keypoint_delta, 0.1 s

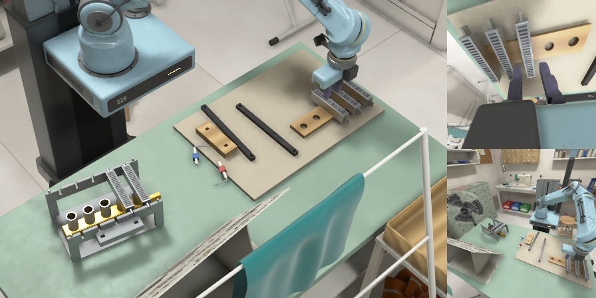R 315 1280 1324, 0 100 0, -75 0 -66, 27. Camera 1369, 2 75 66, 100 -3 0

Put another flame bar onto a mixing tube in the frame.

R500502500
